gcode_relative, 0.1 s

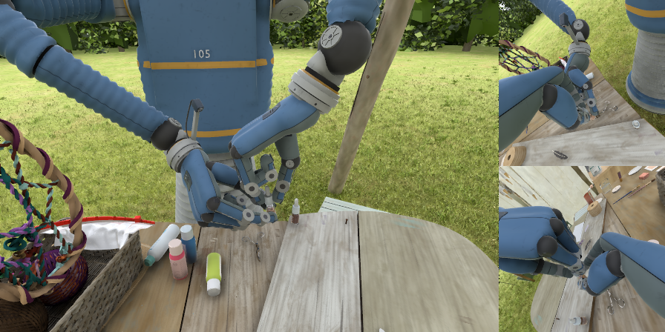R 586 175 124, 3 92 -40, 95 -16 -28, 0, tips 19 58 196, 31 95 199, 11 72 101, -19 69 90. L 590 175 167, 5 8 -100, 8 99 9, 2, tips 30 -54 198, 30 -92 200, 11 -72 101, -18 -69 90. Camera 1086 128 491, -89 2 -46, 3 100 -2

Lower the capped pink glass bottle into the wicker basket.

T1 G91 G1 X0.0 Y0.0 Z0.0 A0.0 B0.0 C0.0 S0.0
T1 M100 (thumb) -0.3 1.1 -0.9
T1 M100 (index) -0.8 1.5 0.9
T2 G91 G1 X0.0 Y0.3 Z0.2 A0.1 B0.0 C-3.1 S0.0
T2 M100 (thumb) -1.6 0.0 -0.8
